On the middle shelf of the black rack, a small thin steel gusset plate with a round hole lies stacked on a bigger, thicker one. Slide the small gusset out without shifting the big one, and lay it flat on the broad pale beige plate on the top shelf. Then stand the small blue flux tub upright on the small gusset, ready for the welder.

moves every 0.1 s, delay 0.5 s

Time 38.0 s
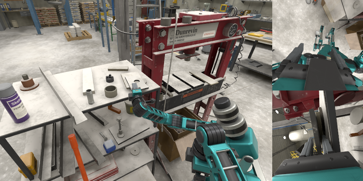C533 R498619446485500599500600500031e560664415 L555636322500600500529500596094e569615258

R507497486500498500500
R509494495500496500500
R511493502500494500500
R512492504500494500500
R510493505500495500500e500508507
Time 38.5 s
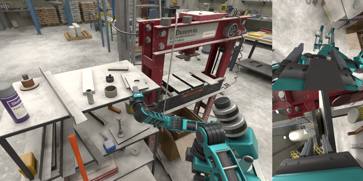C533 R500619435484500599500600500031e559663409 L555636322500600500529500596094e569615258

R507494506500496500500e500509503
R502496509e500506501
R499499514e500507500
R496500516500500500500e500504502
R495500518e501501506
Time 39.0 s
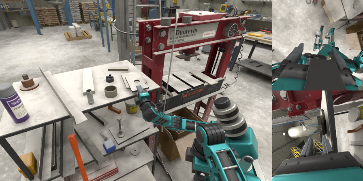C533 R506615435474500597500600500031e559667414 L555636322500600500529500596094e569615258

R495500519
R495500519
R496500519
R496500518
R496500515
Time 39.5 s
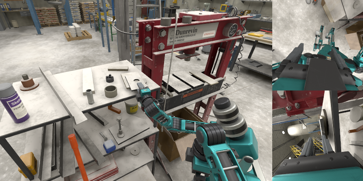C533 R505614441472500596500600500031e559670416 L555636321500600500529500596094e570615258

R497500511
hold
R500500503
hold
hold
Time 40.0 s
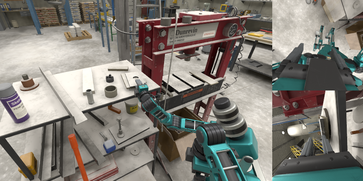C533 R502614450472500596500600500031e560670419 L555636322500600500529500596094e570615258

R501500496
R503500490
R503499484502499501500
R502499482505498502503
R498500473510496503503
R494501463516493504507
R488505458520488503500
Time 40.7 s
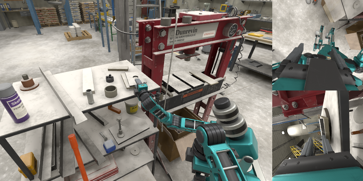C533 R502614450473500596500600500031e560670419 L555636322500600500529500596094e570615258

R482511460523485502508
R476519464523482499500
R472526469523480496507
R471533474521480492500
R470539479520481488507e518522530
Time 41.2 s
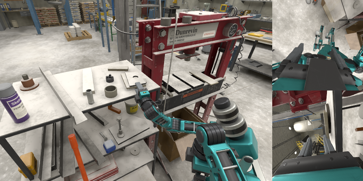C533 R501614435464480591494598519039e560680418 L555636321500600500529500596094e570615258

R470544483518481484500
R471549487517483482507
R473552489516485480500
R475555491514488477506
R477557493513491475500
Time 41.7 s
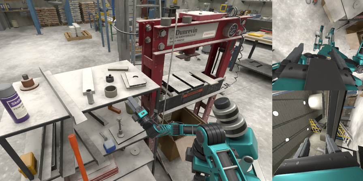C533 R488628417434452558487583554059e567696431 L555636322500600500529500596094e570615258

R479559495513494475508e505491513
R482560496513497474500
R486560496513501473507
R489558495514505473500
R493555494514508475504
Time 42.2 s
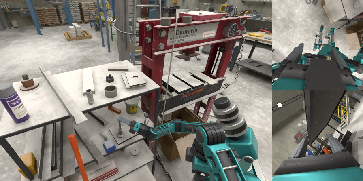C533 R473656410407471523498567575075e575700443 L555636322500600500529500596094e569615258

R497550493514511477500
R499546492514513478500
R500538492513514482500
R500529494511513486500
R500519496508510491500
